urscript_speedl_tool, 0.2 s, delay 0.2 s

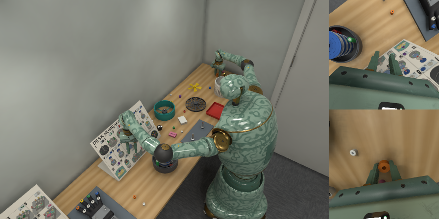R 400 1235 1702, 1 100 1, -80 0 61, 29. L -249 1086 794, 2 94 -34, -100 -1 -9, 28. Base. Camera 1251, -4 69 72, 100 6 0

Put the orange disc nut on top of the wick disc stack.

speedl(in_tool([0.074, -0.021, -0.200, 0.00, 0.00, 0.00]), a=5) # right
rq_move(211) # right
speedl(in_tool([0.000, 0.000, 0.000, 0.00, 0.00, 0.00]), a=5) # left
rq_move(189) # left
set_base([0.000, 0.000, 0.00])
